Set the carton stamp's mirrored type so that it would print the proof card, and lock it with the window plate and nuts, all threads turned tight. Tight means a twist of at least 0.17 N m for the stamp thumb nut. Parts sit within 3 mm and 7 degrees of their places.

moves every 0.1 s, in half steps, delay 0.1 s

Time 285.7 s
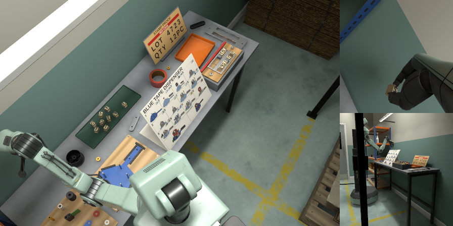C560 R345773377492594534404484521007t519538648i521574650m509554575r487551567e421796338

B500500484
B500500479
R502500502 B500500473
B500500468
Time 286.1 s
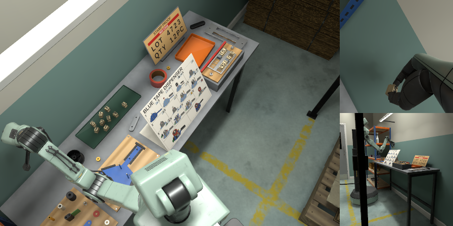C560 R349773384493594535405484525007t520538648i521574650m509554575r487552567e423796341

B500500464
B500500459
R502498500 B500500455
B500500451
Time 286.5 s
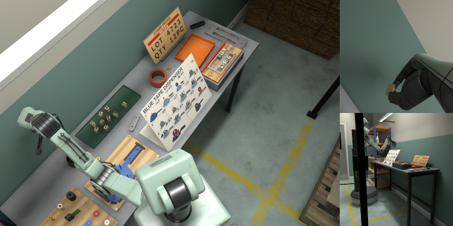C560 R362773404498594535409484537007t520538648i521574650m509554575r487552567e429796350

B500500447
R502500502 B500500443
B500500440
B500500438
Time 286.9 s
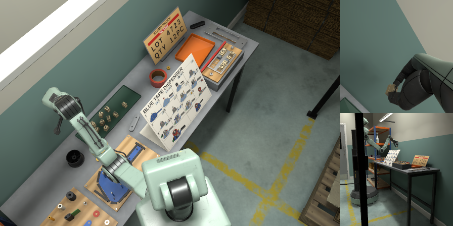C560 R383773426504594535416484552007t520538648i521574650m509554575r487552567e440796362

B500500436
B500500434
B500500433
B500500432
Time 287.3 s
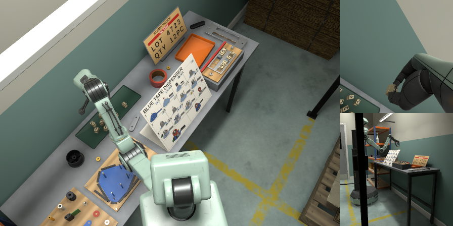C560 R409773446510594534426484566007t520538648i521574650m509554575r487552567e455796373

B500500431
B500500431
B500500432
B500500433
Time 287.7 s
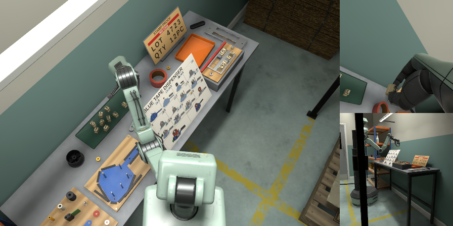C560 R448773464517594531444484581007t520538648i521574650m509554575r487552567e474796382

B500500434
B500500436
B500500438
B500500440
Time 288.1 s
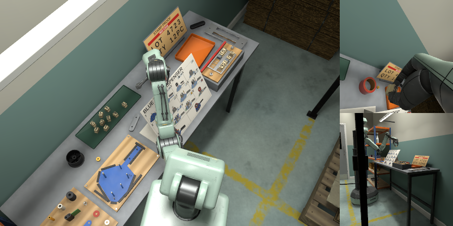C560 R484773472523594526462484591007t520538648i521574650m509554575r487552567e493796387

B500500443
B500500447
B500500451
R498500500 B500500455
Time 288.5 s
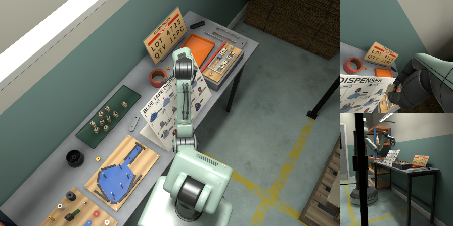C560 R516773473527594522478484596007t520538648i521574650m509554575r487552567e510796387

B500500459
B500500463
B500500468
B500500473
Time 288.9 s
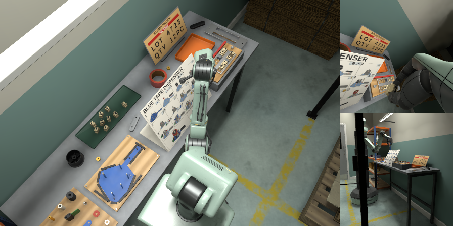C560 R538773470530594519490484598007t520538648i521574650m509554575r487552567e523796386

R498500500 B500500479
B500500484
R496498500 B500500490
B500500495
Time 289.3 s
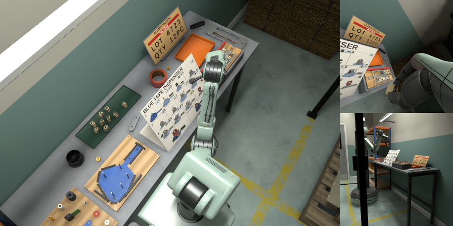C560 R549773468531594517496484599007t520538648i521574650m509554575r487552567e529796384

B504500499
B512500501
B522500501
R505506507 B532500501
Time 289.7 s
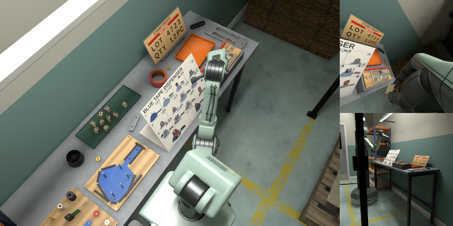C560 R551772470531593517496483599007t520538648i521574650m509554575r487552567e531796386

B541500501
B548500501
B554500501
B557500501
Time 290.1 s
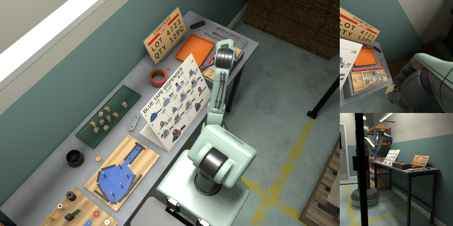C560 R560773484531594517496484599007t520538648i521574650m509554575r487552567e541796400

B557500501
B556500502
B554500502
B549500501
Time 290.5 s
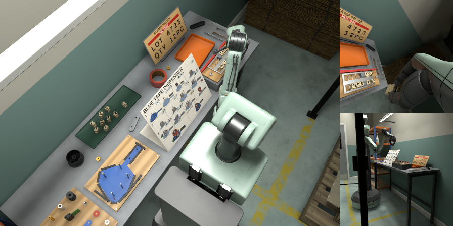C560 R576773507531594517496484599007t520538648i521574650m509554575r487552567e555796421

B541500501
B533500500
B524500500
B513500500
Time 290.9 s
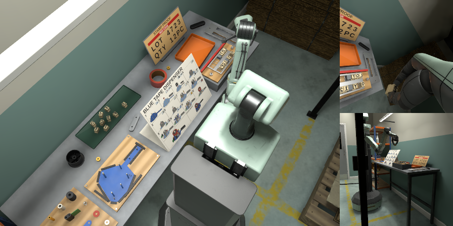C560 R585774521531594517496484599007t520538648i521574650m509554575r487552567e565796436

hold
hold
hold
hold
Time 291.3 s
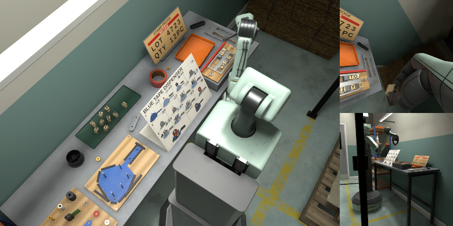C560 R586773523531594517496484599007t520538648i521574650m509554575r487552567e567796439

hold
hold
hold
hold
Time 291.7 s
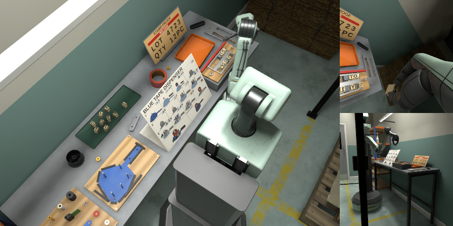C560 R586773523531594517496484599007t520538648i521574650m509554575r487552567e567796439

hold
hold
R485520505498488500500
R469542507496474500500
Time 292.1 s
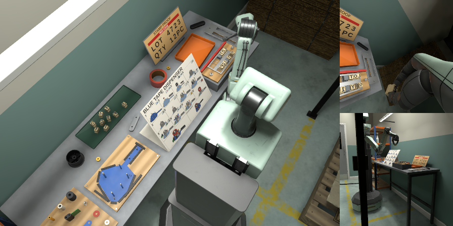C560 R586774523531594517494484599007t520538648i521574650m509554575r487552567e567796439

R453566509494460499500
R438586514494448499500
R432598515492442499500
R434602515492442497500
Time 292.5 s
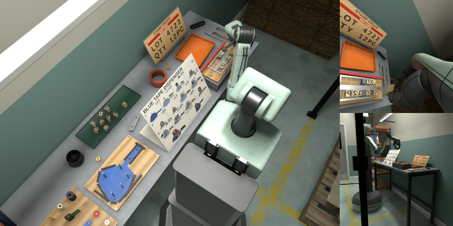C560 R576787525527594521467488594007t520538648i521574650m509554575r487552567e566802433

R436606515494446497500
R440610514494450497500
R453610511496458500500
R465604506498470500500
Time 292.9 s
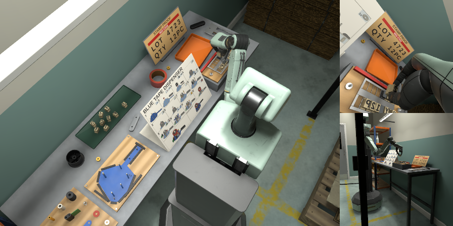C560 R560813529519595525429496570007t520538648i521574650m509554575r487552567e564808428

R482584502500484500500
R492558501
R498528500
hold
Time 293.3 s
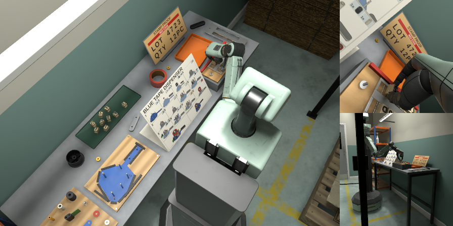C560 R556830530517595526422496563007t520538648i521574650m509554575r487552567e563812423

R502500500
hold
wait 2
R498500498500498500500
R498500496
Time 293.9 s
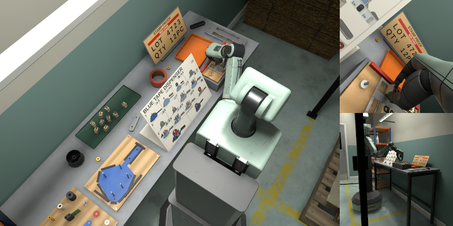C560 R556830530517595527422496563007t520538648i521574650m509554575r487552567e563812422

hold
R500502498
R500506500
R500510500
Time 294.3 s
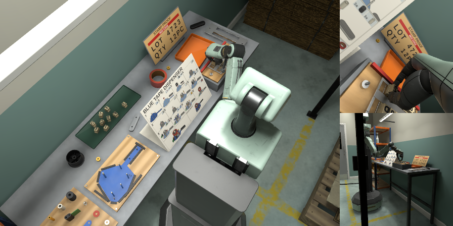C560 R556830529516595527422496562007t520538648i521574650m509554575r487552567e563813422

R500510500
R500510498
R500508498
R500506500
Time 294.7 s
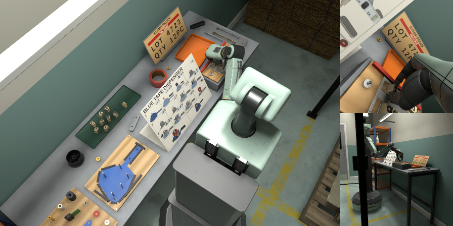C560 R556832529516595527422496562007t520539648i521574650m509554575r487552567e563813421

hold
hold
Rt501509498i501491498
Rt500503499i500497499
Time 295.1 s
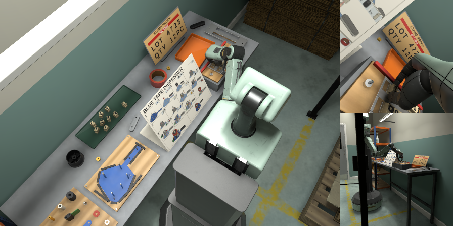C560 R556833529516595527422496562007t520539648i521574650m509554575r487552567e563813421

Rt500499500i500500499
Ri500501500
Rt500499500
hold
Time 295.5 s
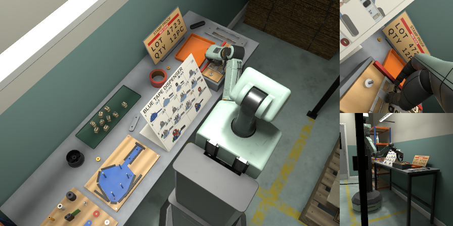C560 R556833529516595527422496562009t519537648i521576650m509554575r487552567e563813421

Rt501497500i500501500
hold
Rt501497500
hold
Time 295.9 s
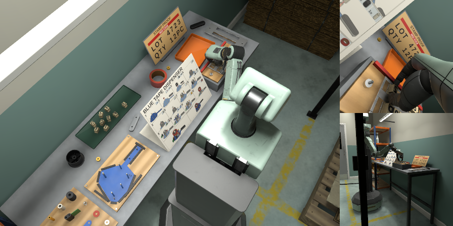C560 R556833529516595527422496562011t520536648i521578650m509554575r487552567e563813421

hold
R500494500
R500486500
R500478500m500499505r500498504
R500470500i500501500m500499507r500498506
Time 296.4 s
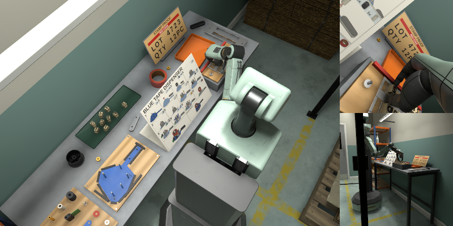C560 R556832529516595527422496562013t520534648i521578650m509554575r487552567e563813421

R500456500t499499501m499499509r500499506
R498440500m499500505r500499507
R494414497500502500500i500501500m500501504r500499506
R486392495m500500503
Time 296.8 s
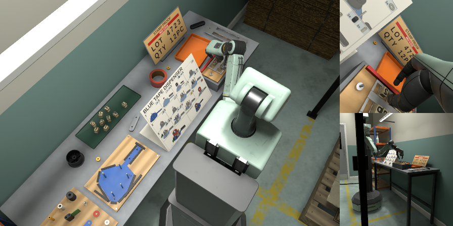C560 R556822529516595527422496562014t519533649i521579650m508553585r487550575e563810425

R475380491498506500500m500500503r500499502
R463380486498510502500m500500502
R444388478498514502500m500500502r500500501
R425404470498518502500
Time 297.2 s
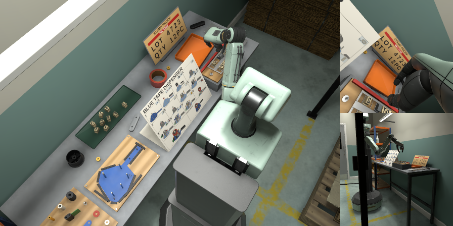C560 R551797527517595526425495566015t519533649i521580650m508553588r487548579e561802434

R403430464498522504500
R388456458500526504500
R382486456498526504500
R380504453497526506500
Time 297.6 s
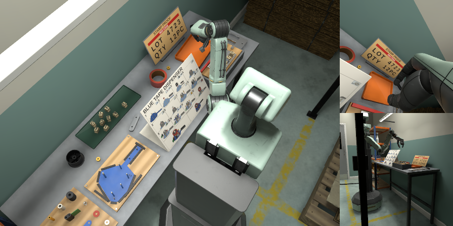C560 R531781519519596523437494577015t519533649i521580650m508553589r487549580e547798438

R383512450497524508500
R385514446497520508500
R387516444497514510500
R387516442497512512500
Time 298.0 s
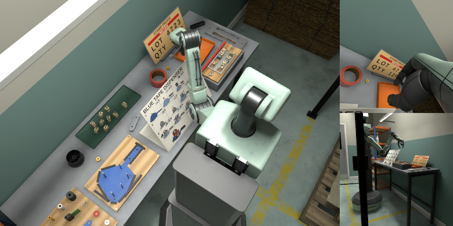C560 R505783507517597517453493588015t519533649i521580650m508553589r487549580e529801431

R390516440497508514500
R392516438496506516500
R394514437496504518500
R394516435496504518500
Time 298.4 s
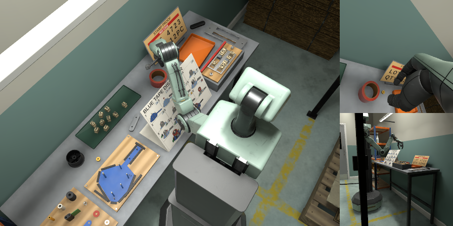C560 R480787494508599514460490591015t519533649i521580650m508553589r487549580e516804421

R394516433494506516500
R393516431495510514500
R393514431497514512500
R395514429497518510500
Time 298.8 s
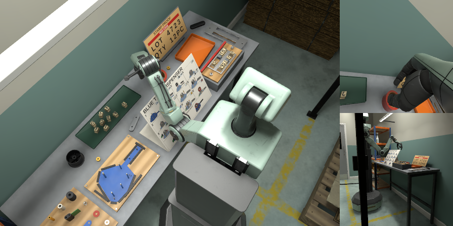C560 R455790478497599510467489594015t519533649i521580650m508553589r487549580e506806410

R397514427495524506500
R397514427496528502500
R395514425496534500500
R395514425496538500500
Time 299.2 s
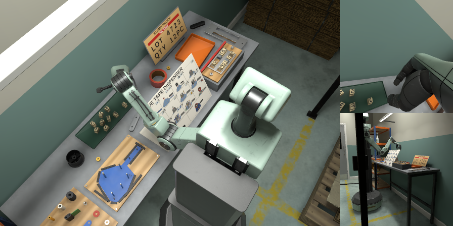C560 R435793464494599508482491598015t519533649i521580650m508553589r487549580e493803399

R407522432496536498500
R420532439494532497500
R431550447494530499500
R438572453496526500500
